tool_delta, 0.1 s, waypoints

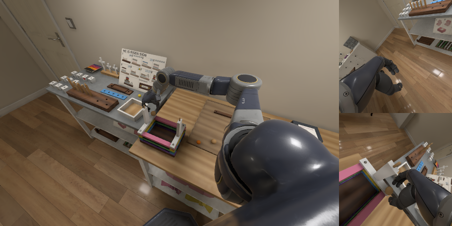R -95 506 516, 15 99 7, -98 14 16, 37, tips 15 21 124, 24 73 126, 6 73 125, -10 41 66, -21 39 60. L -537 401 -21, 0 100 0, 70 0 -72, 32, tips 15 -23 124, 23 -70 125, 7 -70 125, -10 -40 66, -22 -39 59. Base. Head -34 46. Camera 652, 0 72 69, 100 0 0

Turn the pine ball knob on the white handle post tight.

R505499502501500502499t499500500i500500500m500500500r500500500l501500500 L499498501500500500501t500501500i500500500m500500500r500499499l501500499 B500500500 E503499
